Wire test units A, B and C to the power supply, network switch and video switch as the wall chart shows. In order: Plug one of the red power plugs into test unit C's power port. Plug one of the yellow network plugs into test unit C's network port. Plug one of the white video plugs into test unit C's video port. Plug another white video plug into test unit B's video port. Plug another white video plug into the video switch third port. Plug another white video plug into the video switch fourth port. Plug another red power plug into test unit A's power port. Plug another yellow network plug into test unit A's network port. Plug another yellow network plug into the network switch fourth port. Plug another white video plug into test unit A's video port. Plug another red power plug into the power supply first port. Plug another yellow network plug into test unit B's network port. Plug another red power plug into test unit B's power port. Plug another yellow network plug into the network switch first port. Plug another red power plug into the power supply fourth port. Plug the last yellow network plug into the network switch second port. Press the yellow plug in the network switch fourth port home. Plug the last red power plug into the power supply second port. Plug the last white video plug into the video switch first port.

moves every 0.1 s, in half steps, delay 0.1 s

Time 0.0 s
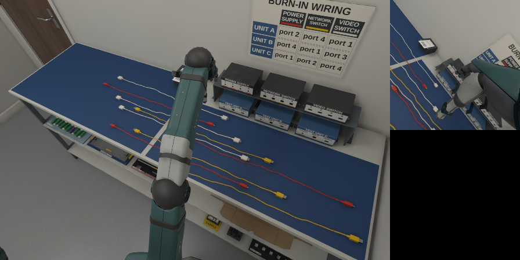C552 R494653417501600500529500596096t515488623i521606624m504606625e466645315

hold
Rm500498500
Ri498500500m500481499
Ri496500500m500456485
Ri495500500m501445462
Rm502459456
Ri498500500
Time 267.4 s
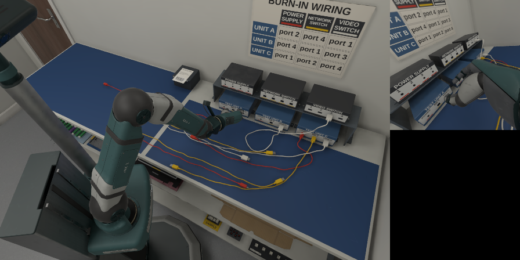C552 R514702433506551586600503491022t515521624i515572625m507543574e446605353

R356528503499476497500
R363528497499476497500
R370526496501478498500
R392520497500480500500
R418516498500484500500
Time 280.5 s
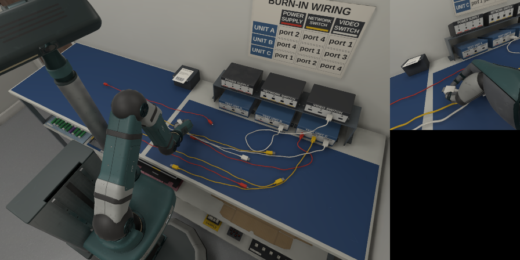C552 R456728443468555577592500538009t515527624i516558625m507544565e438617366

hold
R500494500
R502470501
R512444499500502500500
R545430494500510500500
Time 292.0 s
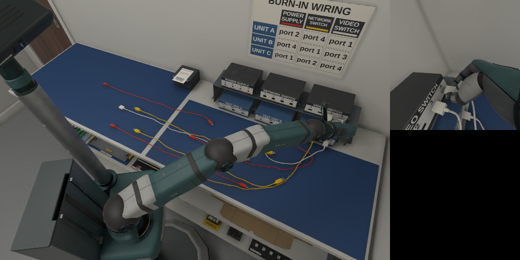C552 R624699403534556576588509454010t515527624i516558625m507545563e499650343

R502500501t503517495i503485494
R503502499
R503502499
R501500498
R500500496
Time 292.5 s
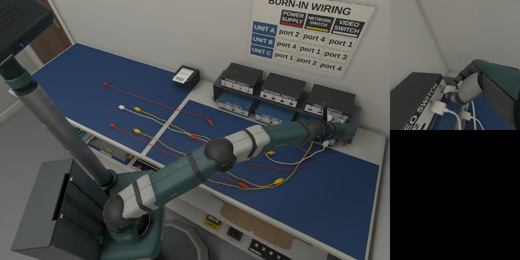C552 R624699403534556575588509453009t515527624i517558625m507545563e499650343

R499500493t502515496i501487495
R497500492t501510498i500492497
R497500492500500500500t501507498i500494498
R498500495
hold
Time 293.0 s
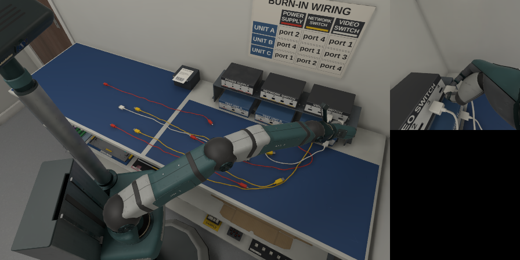C552 R623699402535556575588509453010t515527624i516558625m507545563e499648343

Rt501507499
hold
R500498500
R498496504496496500500
R499494508489494500500
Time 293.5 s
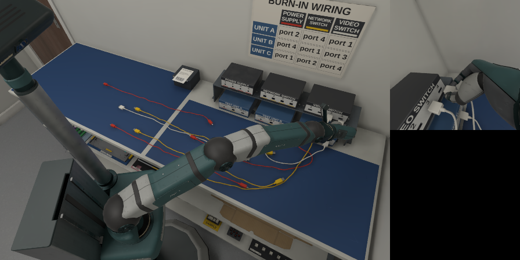C552 R623699401534557575588509453010t516527624i516558625m507545563e499648343

R501496507492494499500
R502500505
R500502504
R502500505
R502500505
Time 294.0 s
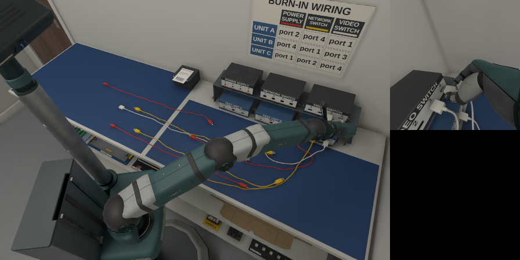C552 R623699403532560573589506456010t516527624i516558625m507545563e499649343

R502500505500498500500
R502498505
Rt500508498i501493498
R501500503500500500500t501510497i502491497
Rt502512497i502489497
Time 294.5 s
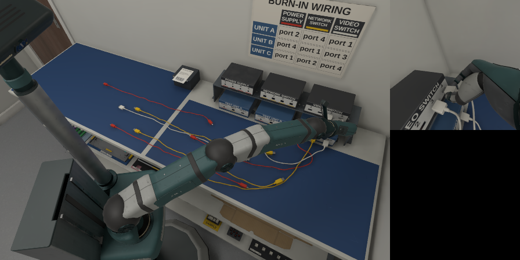C552 R624698404532560573590506456010t515527624i516559625m507545563e500651344

R499502502t502513497i502487496
Rt502514497i502486495
Rt502516496i503484494
Rt502517495i503482493
R500502504t503526491i504475488
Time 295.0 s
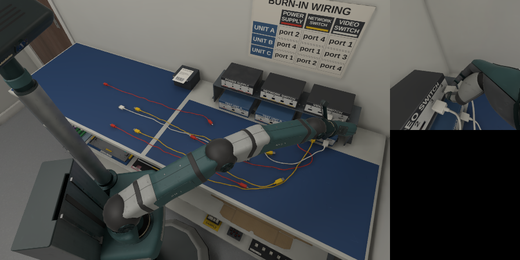C552 R624698404532560573590506456009t515528624i516558625m507545563e500651344

R501502507t503526490i504474487
R503502508t504528490i505472487
R502504510500498500500
R501504512
R500504513
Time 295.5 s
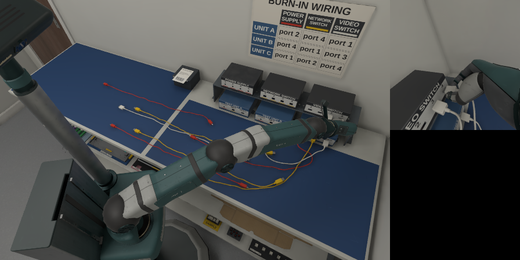C552 R624698404532560573590506456008t514529624i516558625m507545563e500653344

R499504513
R496504514
R495504515500498500500
R493504516
R494504517
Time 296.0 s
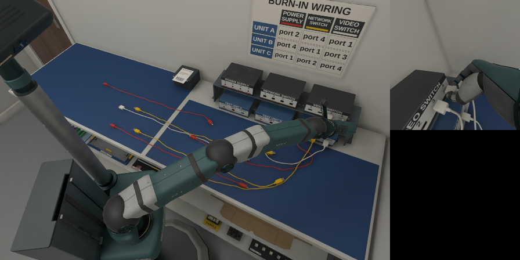C552 R624699405532560574590506457007t514530624i516559626m507545563e500653344

hold
R498504519
R498504523
R497506525
R497506525
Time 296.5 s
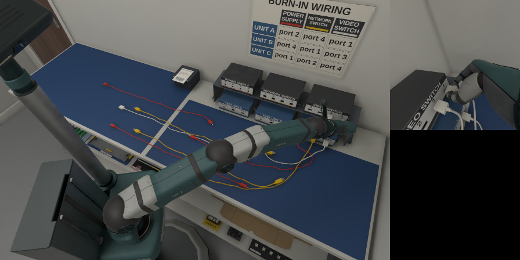C552 R624698405532560574590506457007t513531624i516560626m507545563e500653344

R498506523500498500500
R496504518t504526490
R496504514
R499504508
hold
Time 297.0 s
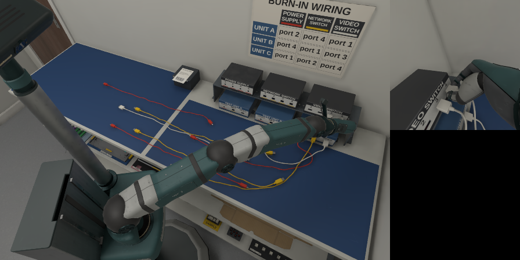C552 R624699407531560574590506457007t514531624i515560626m507545563e500654345

R499504508
hold
hold
R500502504500500500500t502516495i503481493
R503502499t500503499i500497499
Rt500499500i500502500
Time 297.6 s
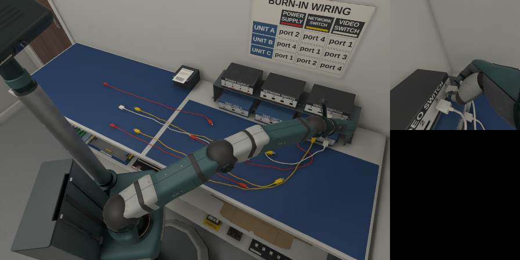C552 R624699406531560574590506457008t514530624i515560626m507545563e500654345

Rt500497500i499504500
R500498500t501495500i500509500m500500502
R499492497t502495500
R492478488500502500500t502497500i500504499m500499507
R485462476t501502500m499500506
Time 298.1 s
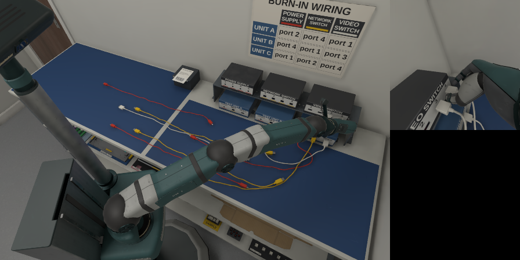C552 R624698406532560574590505457017t514524624i515568626m507545564e500654344

R477448463500504500500m499500506
R472446454500504500500m500500505
R475454458500504500500m500499504
R481464469m500500502
R491482485m500500501
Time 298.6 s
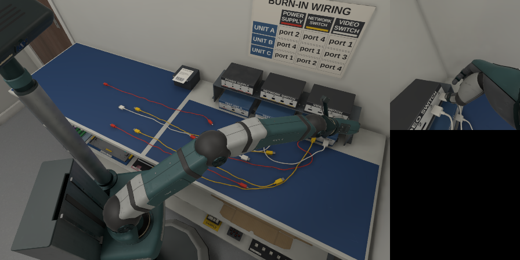C552 R619686396534559573589505454016t515526624i515569625m506543573e494635339

R497494497
R500502500499500502500m500500501
hold
R500500500
R494500504498498499500
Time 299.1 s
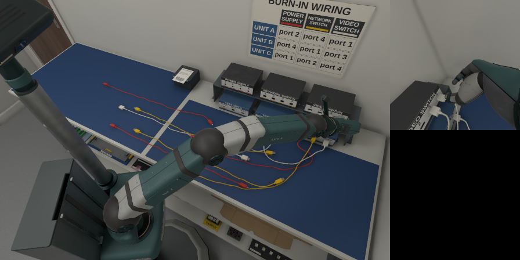C552 R617683394534560572588506453015t515526624i515569625m506543574e492632338

R471506520489490500500
R442514535480482500500
R415520551472472498500
R399526564466464498500
R388528572463460499500
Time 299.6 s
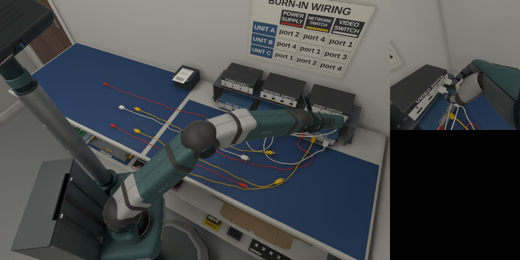C552 R600689404521573564596496472015t515526624i515569625m506543574e485623341

R385530573463458499500
R383530570462456496500
R380530566462452496500
R377532563462452496500
R372534558465450495500
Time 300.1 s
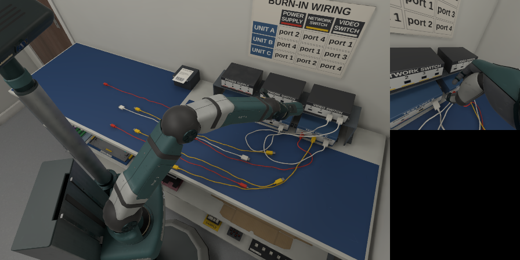C552 R567698421503592540598490517015t515526624i515569625m506543574e473615347

R371534551466448493500
R369534546466446493500
R368534543467446491500
R373534539468446492500
R393528533475454493500
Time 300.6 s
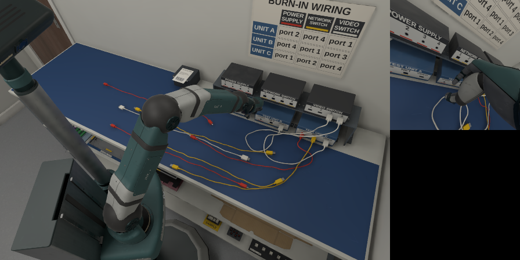C552 R536707430499599512580494560015t515526624i515569625m506543574e464610351

R419522525482464496500
R456512515490480498500
R483504508
hold
hold
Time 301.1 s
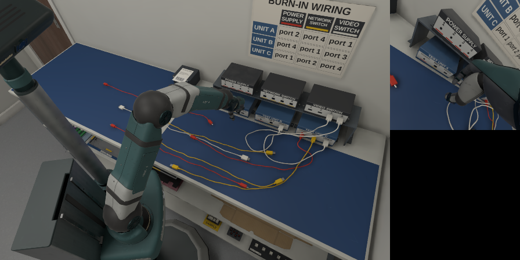C552 R522711434501600500564499577015t515526624i515569625m506543574e458609353

R497498503
hold
hold
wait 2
B500500497
B500500488
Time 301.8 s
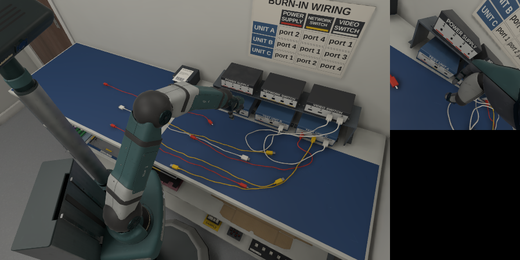C552 R522711434501600500565500576015t515526624i515569625m506543574e458609353

B500500475
B500500461
R501500498 B500500450
R501500498 B500500440
R501498498 B500500433
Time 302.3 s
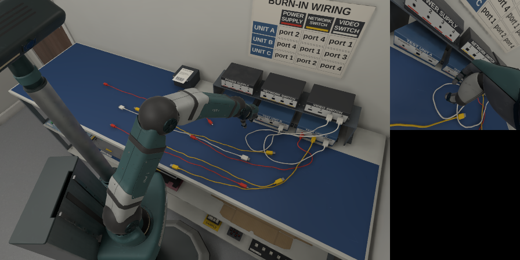C552 R537711418501600500574500567015t515526624i515569625m506543574e463609348

R501498498 B500500429
R501500498 B500500427
B500500427
B500500429
B500500435
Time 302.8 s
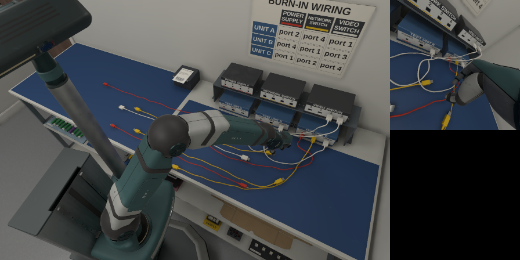C552 R563711374501600500591500542015t515526624i515569625m506543574e471609329

B500500443
B500500453
B500500464
R499500502 B500500477
B500500490
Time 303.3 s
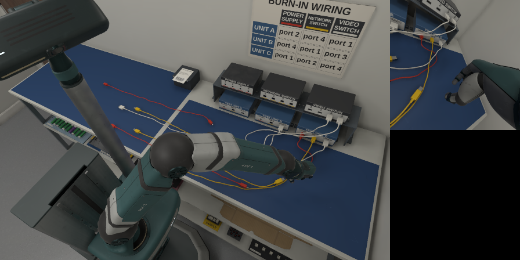C552 R571711349501600500596500527015t515526624i515569625m506543574e473609319

R499498502 B496500498
B487500501
R497498501 B477500502
B467500502
B459500503
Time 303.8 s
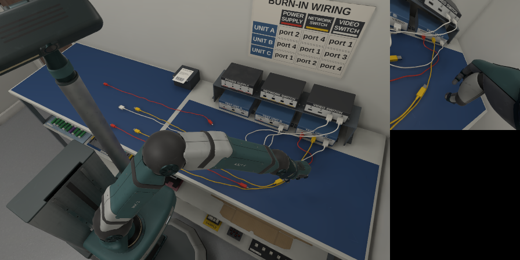C552 R565710352500600500596500527015t515526624i515569625m506543574e469609321

B451500503
B445500503
B440500502
B435500503
B433500503
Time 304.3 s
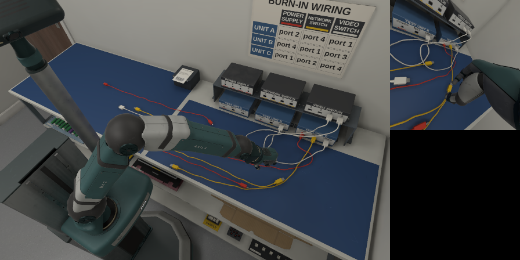C552 R539711368500600500596500527015t515526624i515569625m506543574e444609335

B432500503
B433500503
B435500503
B439500503
B444500503
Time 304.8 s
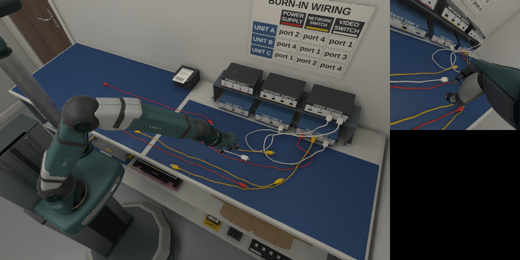C552 R506710388501600500596499528015t515526624i515569625m506543574e412609353

B450500503
B457500502
B466500502
B475500501
B485500500
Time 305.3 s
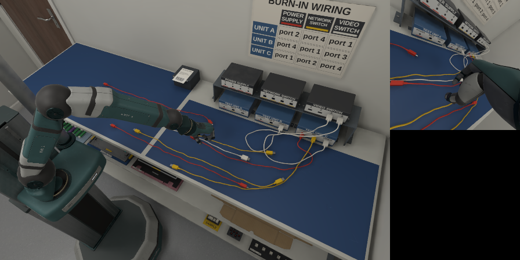C552 R485710400501600500596499529015t515526624i515569625m506543574e389609366

hold
hold
R503502503 B500500500
R509504528500496500500
R517510558498490499500
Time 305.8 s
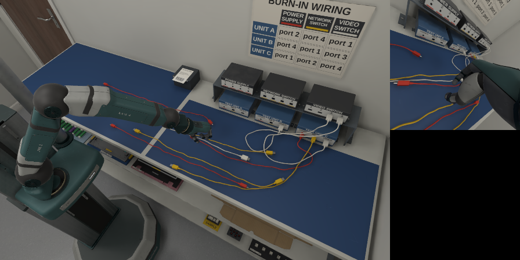C552 R483711403500600500595500530015t515526624i515569625m506543574e386609369

R531518587498486499500
R537520607498484499500
R536520615499482497500
R534522610499484497500
R525530584501488498500
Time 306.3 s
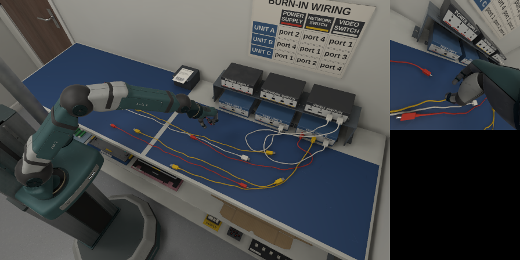C552 R492716428501600498590500543015t515526624i515569625m506543574e395621379

R517534554501494498500
R507522527
hold
hold
hold
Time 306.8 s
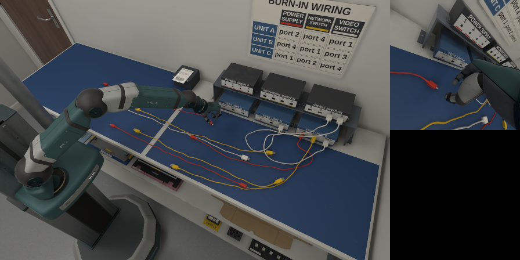C552 R495721438501600499588500547015t515526624i515569625m506543574e400631386

R500500500500500500500
hold
R495510511500498500500
R489532530500494500500
R486548540500492500500
R487554538500494500500
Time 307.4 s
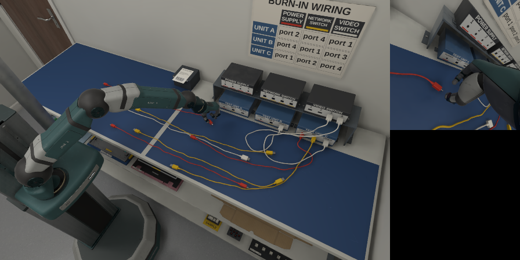C552 R494726443501600498587500550015t515526624i515569625m506543574e400633388

R490548526500496500500
R496536514
R498524504
hold
hold
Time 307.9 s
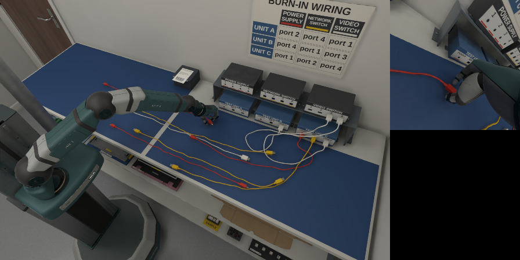C552 R492735447501600499585500552015t515526624i515568625m506543574e402640392

Rt501505499i501495499
Rt501513497i502488497m500500497
Rt502518495i503483495
Ri501487496m500500497
Rt500507498i500493498m500500497
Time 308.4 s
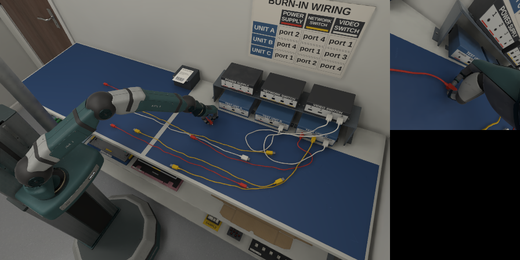C552 R492736447501600498585500552001t516536622i517559623m506543571e402640392

Rm500500497
Rt500508498i501493498m500500497
Rt501509498i501492498m500500497
R500486500m500500497
R500464500i501491498m500500497
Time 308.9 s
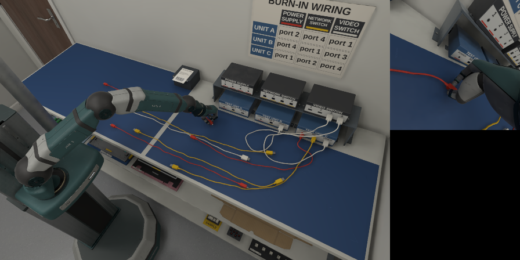C552 R492735447501600499585500552001t515536623i516559623m507543567e402640392

R498460499t501510497i502490497m500500497
R498478499i502489497m500501498
Rt501511497m500501498
hold
hold
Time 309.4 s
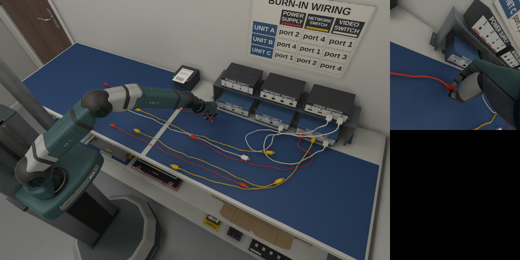C552 R492730447501600499585500552001t515536623i516559624m507544563e401636391

Rt501512496i501488496m500501500
R501500498
R502502496
hold
hold
